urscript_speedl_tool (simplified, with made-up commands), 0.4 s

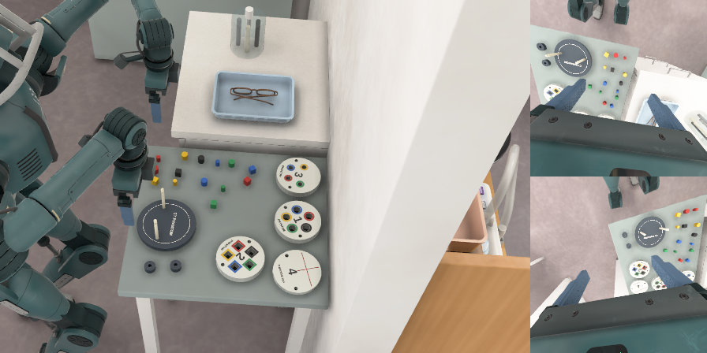R -185 1169 809, 0 100 0, 8 0 100, 110. L -166 1254 1151, 0 100 0, 8 0 100, 110. Base. Camera 2347, 5 80 60, 100 -7 0

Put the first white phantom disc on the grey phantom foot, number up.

right: speedl(in_tool([0.000, 0.000, 0.000, 0.00, 0.00, 0.00]), a=5)
right: rq_move(0)
left: speedl(in_tool([0.000, 0.000, 0.000, 0.00, 0.00, 0.00]), a=5)
left: rq_move(0)
set_base([0.140, 0.031, -0.104])
